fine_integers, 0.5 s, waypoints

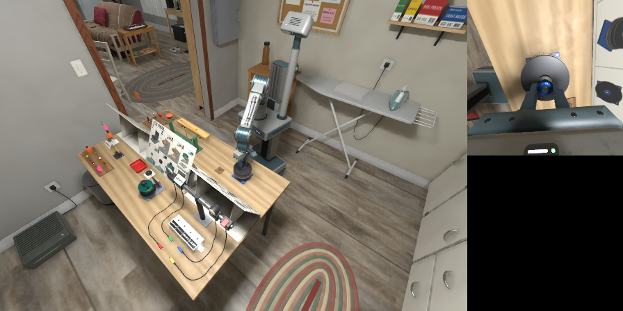R 546 385 939, 0 1 -100, 100 9 0, 28. Base. Camera 1063 966 1811, -42 -55 -72, -79 62 -1
54591,38518,93881,-21184,-23109,-26,2842,0,0,0

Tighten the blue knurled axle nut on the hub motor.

54510,38551,93572,-22646,-21576,57,0,10,2,3
